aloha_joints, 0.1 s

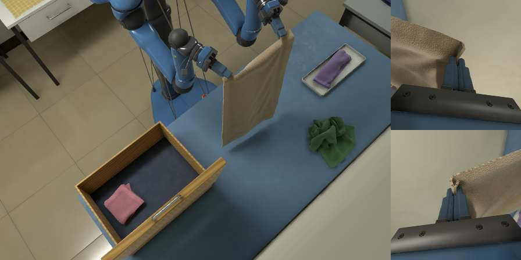R joints -2 54 128 13 -109 -85, 625 -146 1412, 93 25 -28, -29 0 -96, 5. L joints -4 54 128 12 -108 -85, 627 133 1413, 92 -26 -28, 29 0 96, 4. Torso joints 677. Base. Camera 1137 -634 2425, -37 23 -90, 64 77 -7
[-0.071, 0.942, 2.229, 0.209, -1.886, -1.483, 0.04, -0.040, 0.940, 2.239, 0.226, -1.896, -1.481, 0.05, 0.677, 0.000, 0.000, 0.000]

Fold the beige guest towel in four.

[-0.073, 0.940, 2.225, 0.206, -1.878, -1.486, 0.00, -0.038, 0.937, 2.236, 0.227, -1.889, -1.482, 0.04, 0.677, -0.001, 0.000, 0.000]
